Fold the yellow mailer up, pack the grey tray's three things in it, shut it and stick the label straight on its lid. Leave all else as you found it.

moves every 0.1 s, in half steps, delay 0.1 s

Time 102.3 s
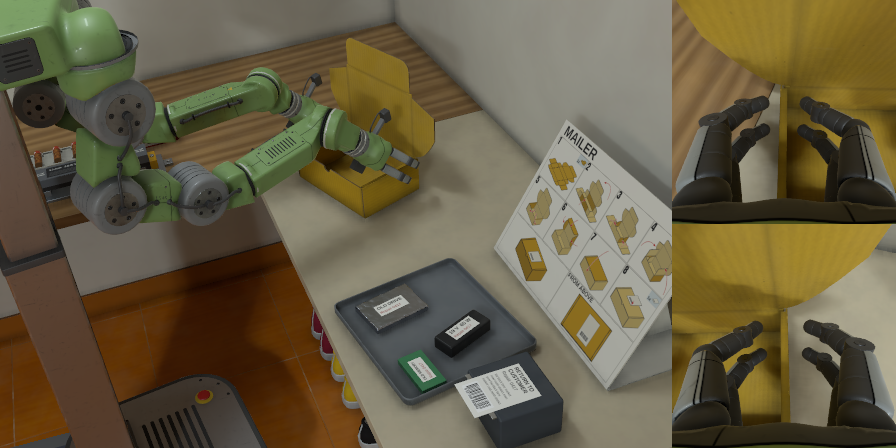C536 R506755664554573543563500422054t519464647i518535646m482535646r482465647e410714590 L469754711555573542560501420031t519523646i518476647m482476646r482525646e360716666

R497442426475474514500t500482500i500519500m500519500r500481500 L464444504495542539500m500504500r500496500e525472517
R509468396472460509500t500482500i500519500m500519500r500481500 L465468513500564548500t500498499i500504499m500503499r500497499e537482528
R513488381471452507500t500482500i500519500m500519500r500481500 L467486519502576551500t499500500i500501500m500500501r500500501e552484536
R512494380471450507500t500481500i500519500m500519500r500481500 L470490520502580551500t500499500i500502500m500502500r500498500
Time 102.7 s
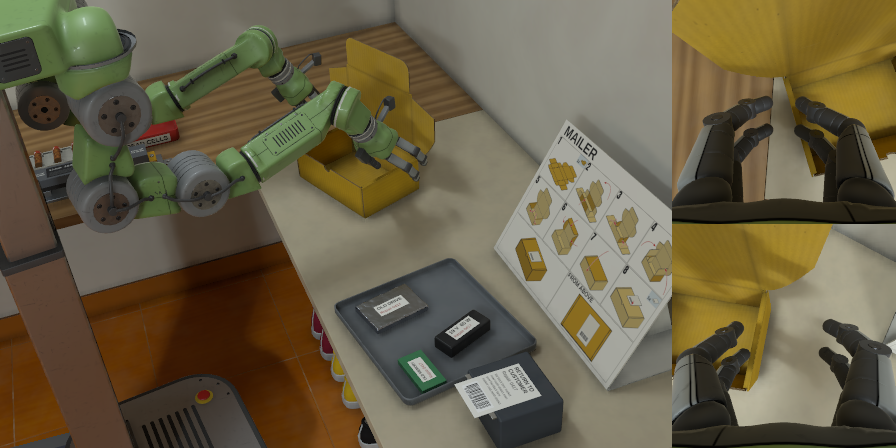C536 R506746644538583540581491442100t519442647i518557647m482557647r482443647e414707586 L462746712541588521521514403023t519519646i518481646m482480646r482521646e367711671

R505496380471448507500t500488500i500515500m500515500r500485499 L469492518503582553500t500495499i500507498m500508498r500493498
R497500378471448507500t500491499 L470490517503582553500t500501500i500499500m500501500r500499500
R488504379471450507500 L470490517503582546500t500502501
R481508379471450507500t500499500r500499500e519500478 L469490515507584536500t500503501i500496501
